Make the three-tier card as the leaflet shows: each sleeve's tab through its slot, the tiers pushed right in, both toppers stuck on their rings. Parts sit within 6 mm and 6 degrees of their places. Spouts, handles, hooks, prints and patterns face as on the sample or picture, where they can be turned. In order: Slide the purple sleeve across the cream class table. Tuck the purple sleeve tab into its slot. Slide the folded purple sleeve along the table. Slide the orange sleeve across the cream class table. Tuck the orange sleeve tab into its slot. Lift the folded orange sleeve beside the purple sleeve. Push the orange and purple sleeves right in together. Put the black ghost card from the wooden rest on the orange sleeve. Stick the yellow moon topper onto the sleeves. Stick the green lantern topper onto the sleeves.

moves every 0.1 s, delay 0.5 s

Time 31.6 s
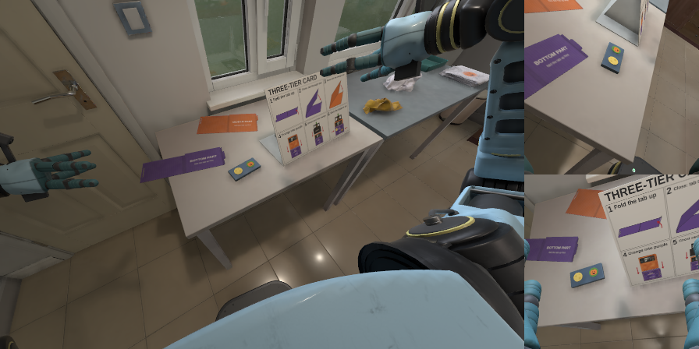C552 R539537350451556567587527542112t519434631i519566631m481566631r481434631e601569286 L395579318573533560568458440112t519595613i519405613m481405613r481595613e383597228 E479552

B504546452
B503538460
R503500500 B502530469
B501521478
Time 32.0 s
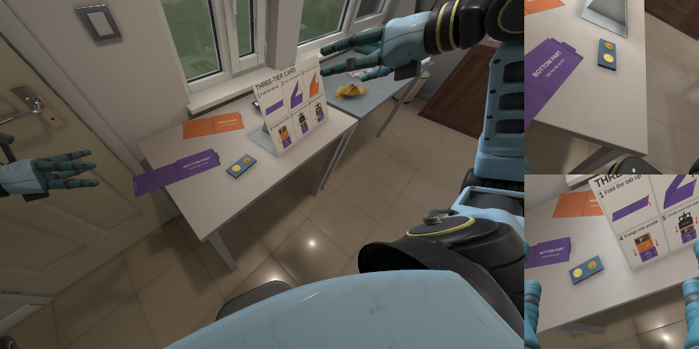C552 R539537350451556567587527541112t519434631i519566631m481566631r481434631e601569287 L395579318573533560568458440112t519595613i519405613m481405613r481595613e384597228 E479552

B500511488
B500505494
B501507490
B503515478
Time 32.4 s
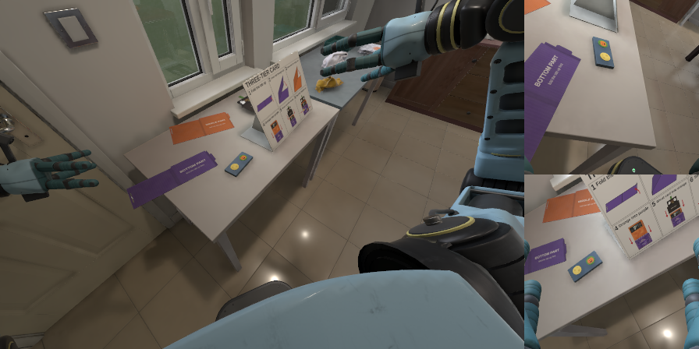C552 R539537350451556567587526541112t519434631i519566631m481566631r481434631e603569289 L395579318573533560568458440112t519595613i519405613m481405613r481595613e386597227 E479552

B505524465
B507532454
B508539444
B509544436
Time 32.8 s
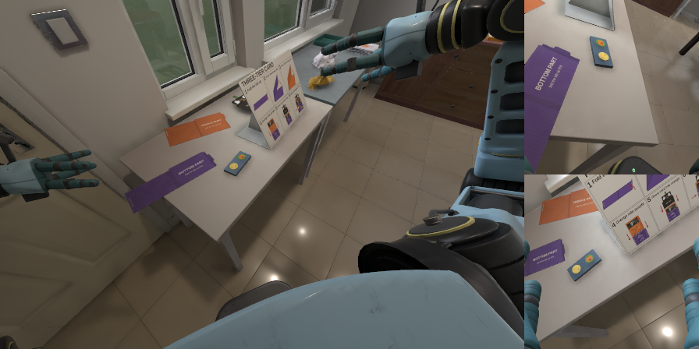C552 R539537350451556567587527541112t519434631i519566631m481566631r481434631e602569289 L395579318573533560568458440112t519595613i519405613m481405613r481595613e386597226 E479552

B510547430
B512550426
B512552423
B512553422
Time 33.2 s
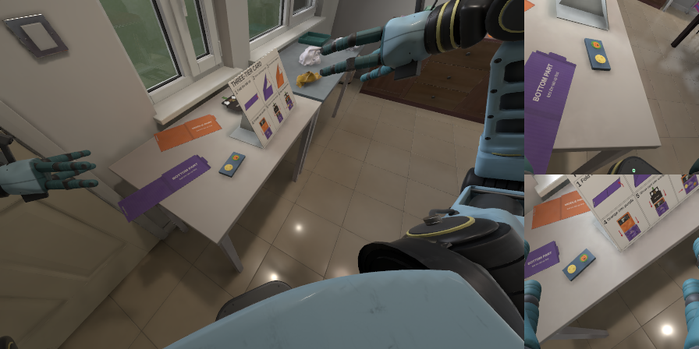C552 R539537350451556567587527541112t519434631i519566631m481566631r481434631e601569287 L394579318573533560568458440112t519595613i519405613m481405613r481595613e383597228 E479552

B512552424
B512549428
B510545433
B509541440
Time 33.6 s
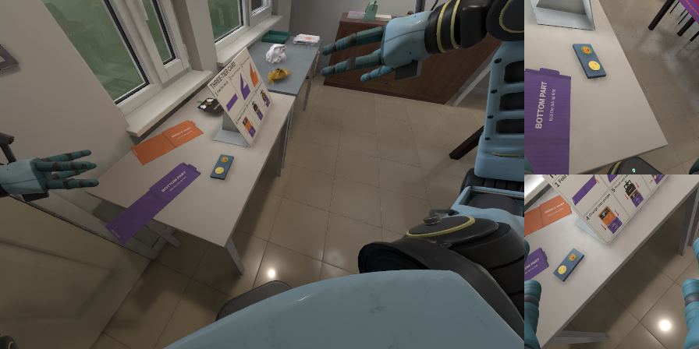C552 R539537350451555567587527542112t519434631i519566631m481566631r481434631e601569286 L394579318573534560568458440112t519595613i519405613m481405613r481595613e383597229 E479552

B507535449
B506528459
B504520470
B502512482
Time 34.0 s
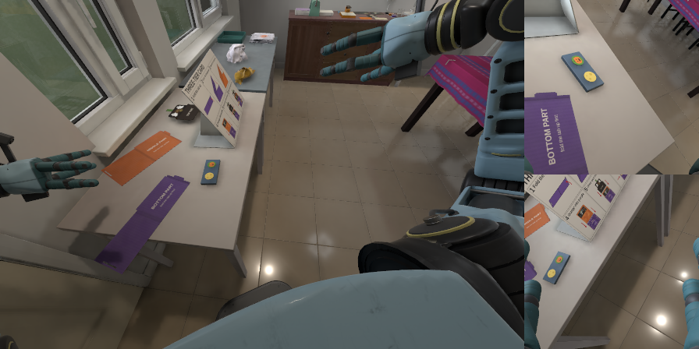C552 R539537350451556567587526541112t519434631i519566631m481566631r481434631e602569287 L395579318573533560568458440112t519595613i519405613m481405613r481595613e384597228 E479552

hold
hold
hold
hold
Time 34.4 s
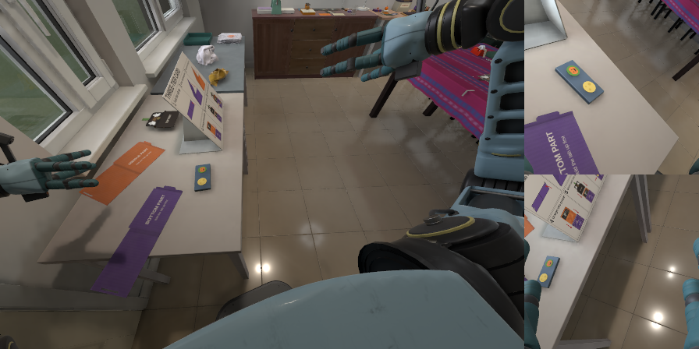C552 R539537350451556567587526541112t519434631i519566631m481566631r481434631e603569289 L395579318573533560568458440112t519595613i519405613m481405613r481595613e386597227 E479552

hold
L500510496494490500500
L501520494488480501500
L502527491484472502500
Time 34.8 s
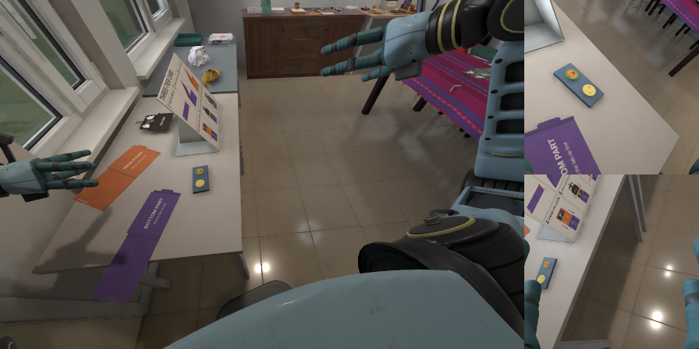C552 R539537350451556567587527541112t519434631i519566631m481566631r481434631e602569290 L395579318573533560568458440112t519595613i519405613m481405613r481595613e386597225 E479552

L502529491482470502500e506509463
L502530491482469502500e506507468
L502530492482469501500e506504473
L502530492482469502500e504502479
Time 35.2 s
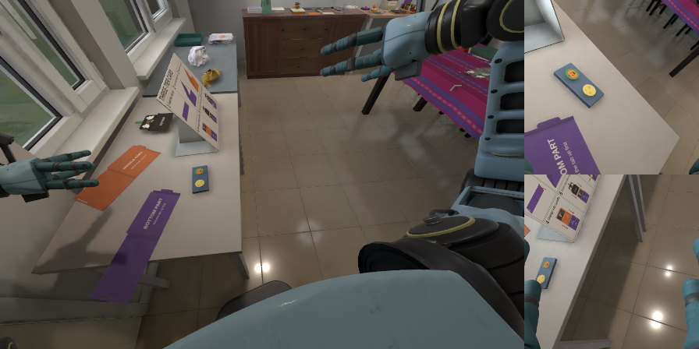C553 R539537350451556567587527541112t519434631i519566631m481566631r481434631e603569289 L395581317570536562571456445112t519595613i519405613m481405613r481595613e387598221 E479552

L502530492482469502500e503501486
L502530493482469502500e502501494
L502530493482469501500e502502502
L502530493482469501500e502503510
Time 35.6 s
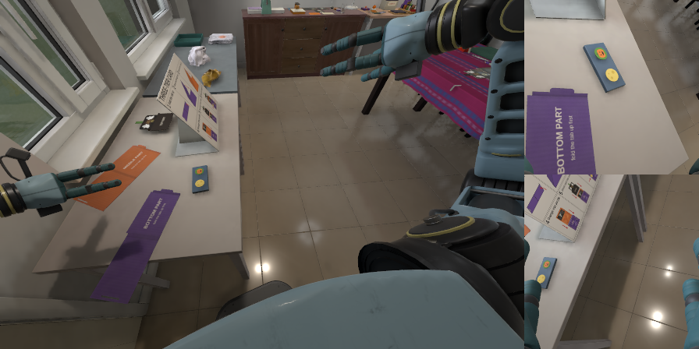C552 R539537350451556567587527541112t519434631i519566631m481566631r481434631e602569290 L394591315545551573585451483112t519595613i519405613m481405613r481595613e388601210 E479552

L501530493482468502500e503505517
L501530494481468502500e505506524
L501530494481468502500e502502528
L502530495481469502500e494494530
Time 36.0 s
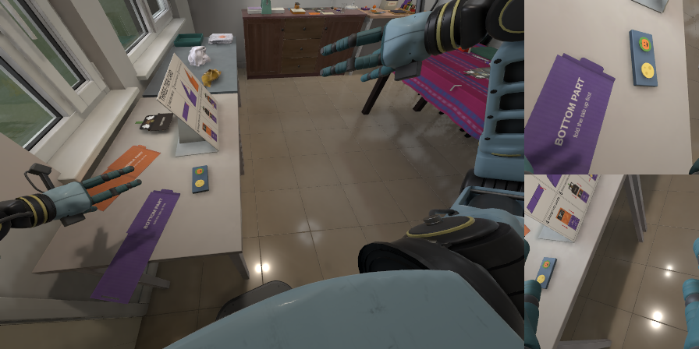C552 R539537350451556567587527541112t519434631i519566631m481566631r481434631e602569290 L395602313517567572585453524112t519595613i519405613m481405613r481595613e389601207 E479552

L502531494481469502500e488487531
L501531494482469502500e488484534
L500531494482469502500e490483536
L500531494482469502500e494484538
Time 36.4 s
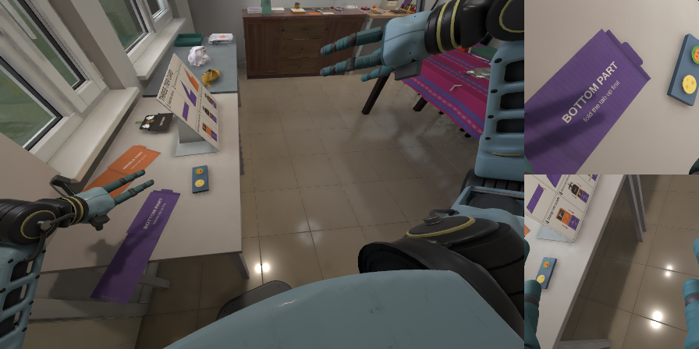C552 R539537350451556567587527541112t519434631i519566631m481566631r481434631e602569290 L394612311492582557570464561112t519595613i519405613m481405613r481595613e391603213 E479552

L499529495482470502500e498485538
L499520496487478501500e500490528
hold
hold
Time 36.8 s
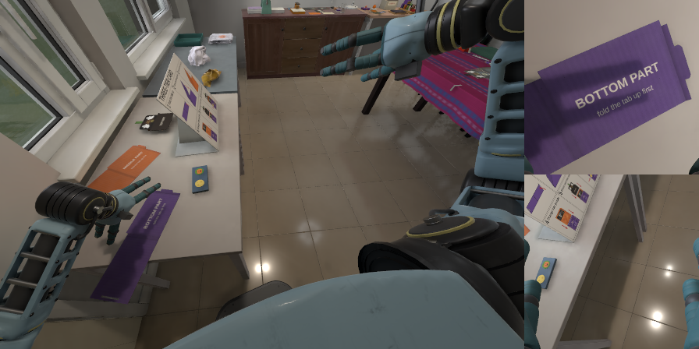C552 R539537350451556567587527541112t519434631i519566631m481566631r481434631e602569290 L395623309474591532544481588112t519595613i519405613m481405613r481595613e387599224 E479552

hold
hold
L500500499
L500506499
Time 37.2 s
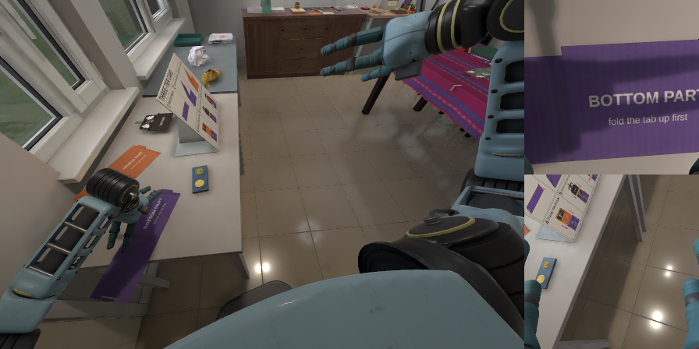C553 R539537350451556567587527541112t519434631i519566631m481566631r481434631e602569289 L394632307466594506515499599112t519595613i519405613m481405613r481595613e387595233 E479552

L499516499e497497498
L499523499e495495497
L498522499e495494498
L499517499e496495499
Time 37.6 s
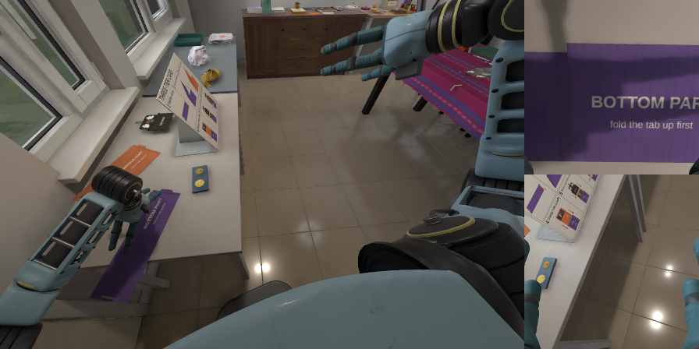C552 R539537350451556567587527541112t519434631i519566631m481566631r481434631e602569290 L394632307466594504513500599112t519595613i519405613m481405613r481595613e387595234 E479552

L499511499e496495500
L499507500500502500500e495494501
L497504502500505500500e494493501
L494503505500510500500m500502501r500499501e492490500
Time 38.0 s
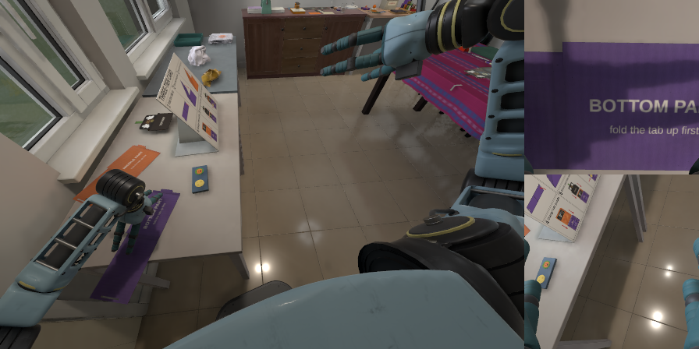C552 R539537350451556567587527541112t519434631i519566631m481566631r481434631e602569290 L394638307466594504513500599112t519595613i519405613m481405613r481595613e386594233 E479552

L491503508500515500500r500498501e491488499
L488503511500519500500m500503502
L487503513500520500500
L487503514501521500500r500498501
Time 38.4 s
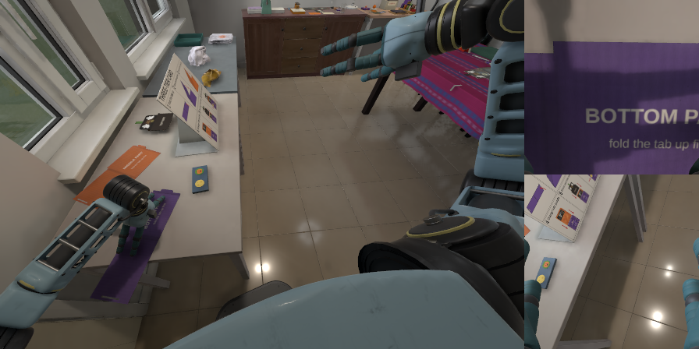C552 R539537350451556567587527541112t519434631i519566631m481566631r481434631e602569290 L394641307466594505514500599112t519595613i519405613m481404612r481596612e384592234 E479552

L487503514501522500500
L487503514501522501500
L487503515500522501500
L488504515500522501500
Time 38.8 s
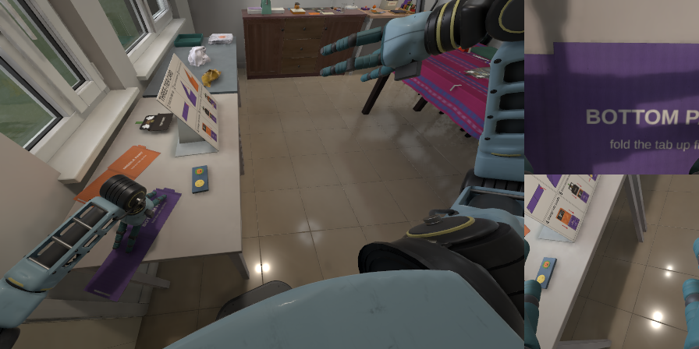C552 R539537350451556567587527541112t519434631i519566631m481566631r481434631e602569290 L391641310467594509529500596112t519595613i519405613m481405613r481595612e381588234 E479552

L489504515500522501500
L490504514501520501500
L492503511501517501500r500500499
L493503508501512501500
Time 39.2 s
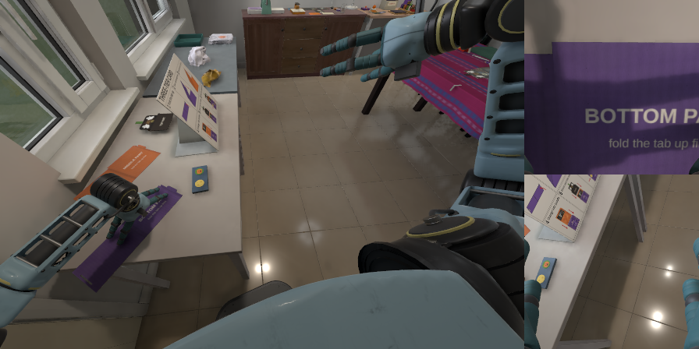C552 R539537350451556567587527541112t519434631i519566631m481566631r481434631e602569290 L387641316471594517550500586112t519595613i519405613m481405613r481594613e379586234 E479552

hold
Lr500501499
Lr500501498
L499504500500501500500r500501498
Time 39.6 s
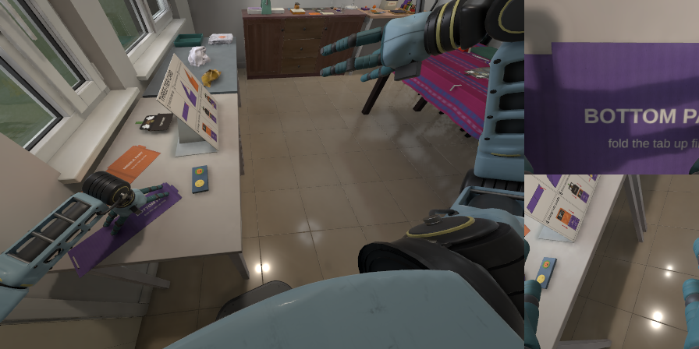C552 R539537350451556567587527541112t519434631i519566631m481566631r481434631e602569290 L384641321475594523569500573112t519595613i519405613m481406613r481594613e378584234 E479552

hold
Lr500502498
E502500
E518498
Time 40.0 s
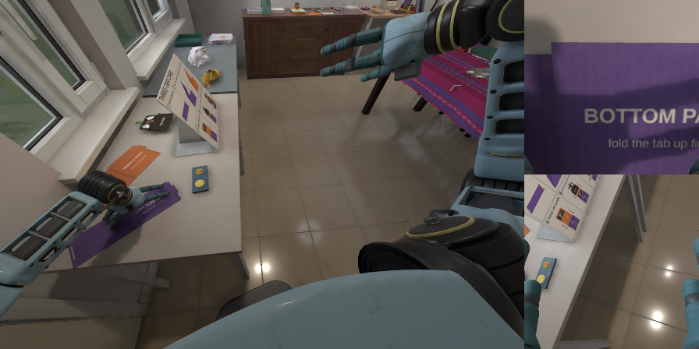C552 R539537350451556567587527541112t519434631i519566631m481566631r481434631e602569290 L383641322477594525574500567112t519595613i519405613m481406613r481594613e378584234 E479552

Lr500501498 E546495
E580491
E609488
E624486
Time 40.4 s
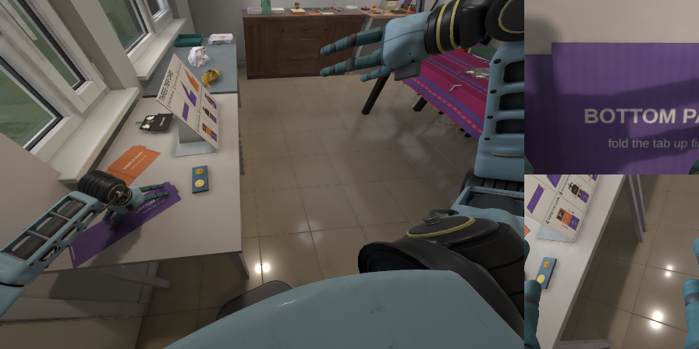C552 R539537350451556567587527541112t519434631i519566631m481566631r481434631e602569290 L383641323477594525574500567112t519595613i519405613m481406613r481594613e378584235 E479552

Lr500503497 E622486
E604488
E571492
hold
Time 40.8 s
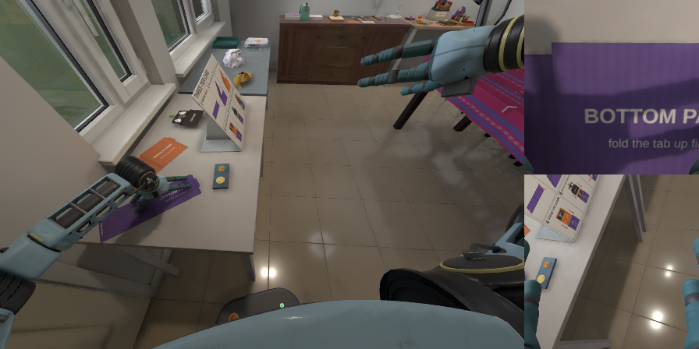C551 R570538332471556578595527516112t519434631i519566631m481566631r481434631e614570257 L413641349485594530590500544112t519595613i519405613m481406613r481593614e384584265 E495550

hold
hold
hold
hold
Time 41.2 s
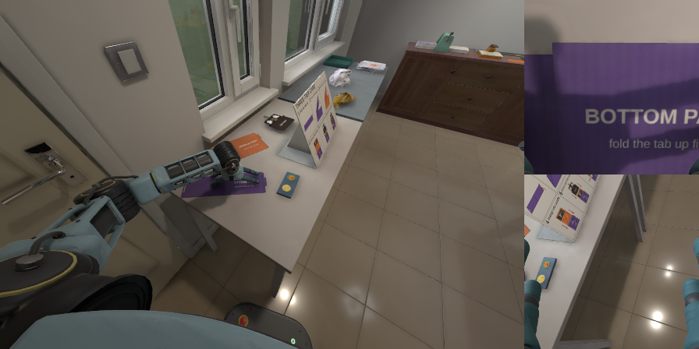C548 R608539285510556583592527471112t519434631i519566631m481566631r481434631e613571198 L475643371500594534600500499112t519595613i519405613m481406613r481595612e412585310 E522547

Lm500500499
hold
L499499500r500501499
L499493500m500499499
L500478500
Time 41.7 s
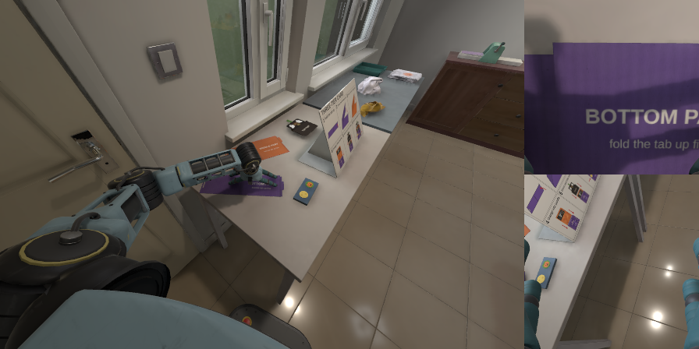C547 R611539279514556582590527466112t519434631i519566631m481566631r481434631e612571191 L483643372502594534600501493112t519595613i519405613m481406613r481595612e417585314 E525547

L500461500r500499500
L500459499r500499501
L499472499
hold
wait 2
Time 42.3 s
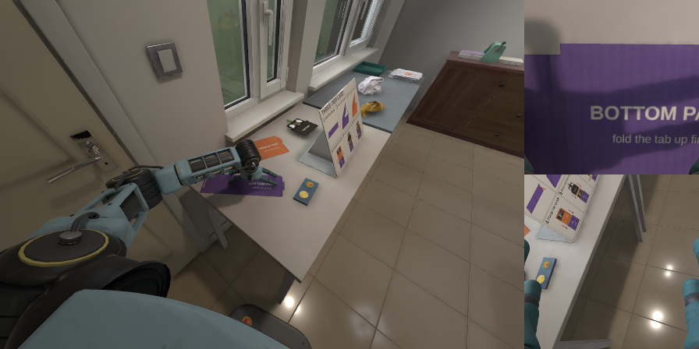C547 R611539279514556582590527466112t519434631i519566631m481566631r481434631e611571191 L483637371502594534600500493112t519595613i519405613m481407614r481594613e416583314 E525547

hold
hold
hold
L499500498
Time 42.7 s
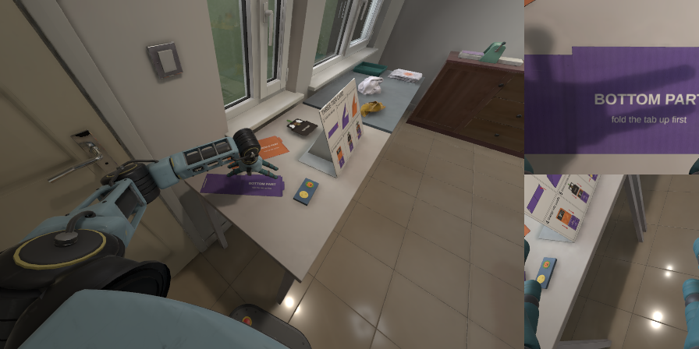C547 R611539279514556582590527466112t519434631i519566631m481566631r481434631e611571191 L483630371503594534600500493112t519595613i519405613m481407614r481594613e415581315 E525547

hold
hold
L499499499
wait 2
Li500501500m500499499
Lt500495504i500505504m500503503r500496504
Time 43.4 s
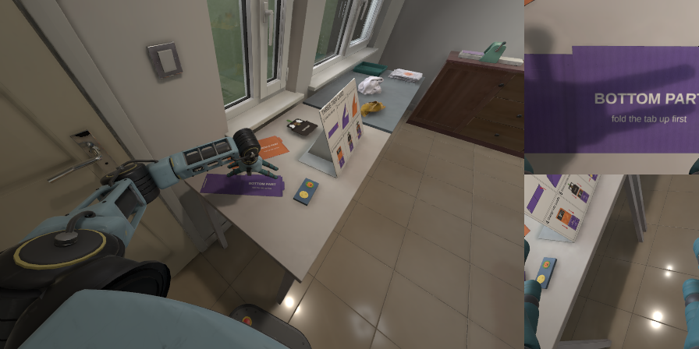C547 R611539278514556582590527466112t519434631i519566631m481566631r481434631e611571191 L483630371503594534600500493112t519595613i519405613m481407614r481594613e415581315 E525547

Lt500486511i500514511m500513510r500486511
Lt500478515i500522515m500522515r500477515
Lt500477513i500523514m500524514r500476514
Li500517509m500517509r500483509
hold
Lt500498501
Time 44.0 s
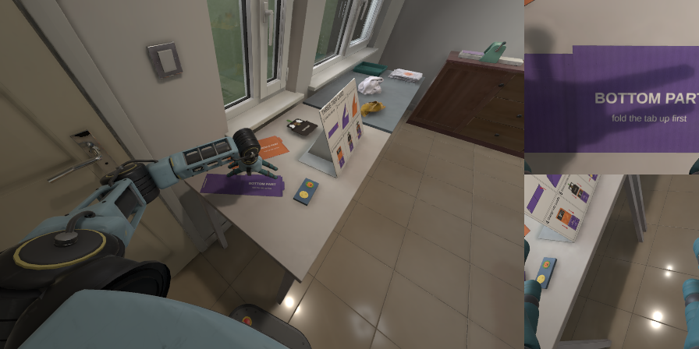C547 R611539278514556582590527466112t519434631i519566631m481566631r481434631e611571191 L483630371503594534600500493112t519589618i519410617m481410617r481590617e415581315 E525547

hold
hold
Rt500494497i500506497m500506497r500494497
Rt500484492i500516492m500516492r500484492
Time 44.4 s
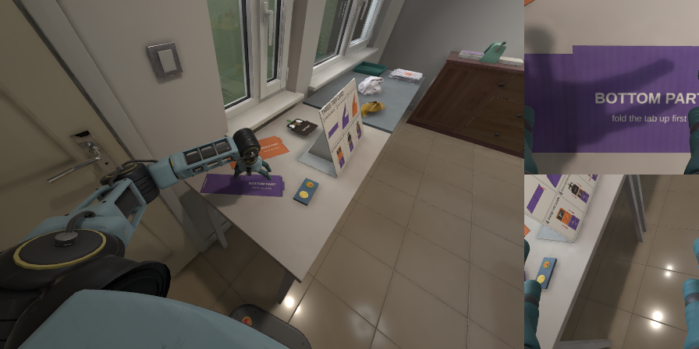C547 R611539278514556582590527466112t519434631i519566631m481566631r481434631e611571191 L483630371503594534600500493112t519567630i519432630m481432630r481568630e415581315 E525547

Rt500477486i500524486m500524486r500476486
Rt500478485i500523484m500523484r500477484
hold
hold
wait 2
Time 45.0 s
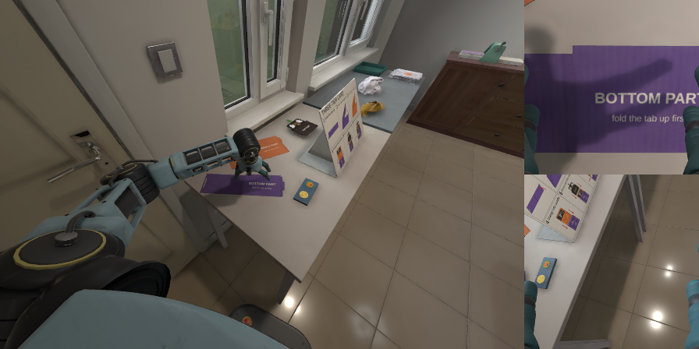C547 R611539278514556582590527466112t519423626i519575627m481575627r481425627e611571191 L483630371503594534600500493112t519566631i519434631m481433631r481566631e415581315 E525547

R484513509498493498500t500508506i500492506m500492506r500508506 L491500499499500500500t500492500i500508500m500508500r500492500
R469526519497487497500t500513509i500487509m500487509r500513509 L484501499497500499500t500487500i500512500m500513500r500488500
R457537527496481496500t500511507i500487509m500487509r500513509 L477502499496500499500t500488500i500512500m500512500r500488500
R453540530495479495500t500506503i500498501m500498501r500502501 L475503499495500498500t500488500i500511500m500512500r500489500
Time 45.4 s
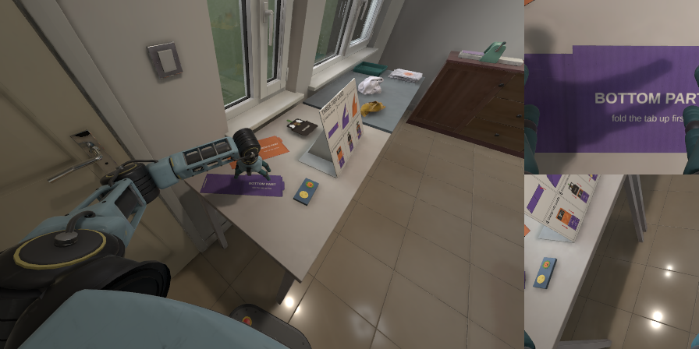C547 R611539278514556582590527466112t519406613i519594614m481594614r481406614e611571191 L483630371503594534600500493112t519566631i519434631m481433631r481566631e415581315 E525547

R452542530495479495500t500503502i500491505m500491505r500509505 L475503499495500498500t500488497i500511500m500512500r500489500
R452542530495479495500t500502501i500498501m500498501r500502501 L476502498495500498500t500488492i500511496m500512495r500489496
R452542530495478495500t500502501i500497501m500497501r500503501 L476502498495500499500t500485485i500511491m500512489r500489491
R453541529495478495500i500499500m500499500r500501500e506491521 L476502498495500499500t500485484i500515484m500517482r500485484
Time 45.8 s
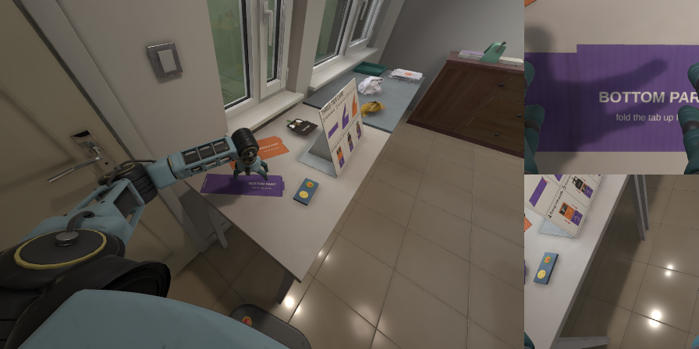C547 R606544282509557582593524473112t519415620i519586619m481586619r481414619e611573192 L480630371503595532600499493098t519556631i519442631m481443631r481558631e412581314 E525547

R454542529495479496500 L476502499495500499500t500488488i500515484m500514485r500485484
R453542530495479496500 L476502499495500498500t500494494i500512487m500510488r500488487
R451542531495478495500 L475502499496500498500t500497497i500508491m500504495r500492491
R451541532495478495500 L475503499496500498500t500498498i500503497m500502497r500497497
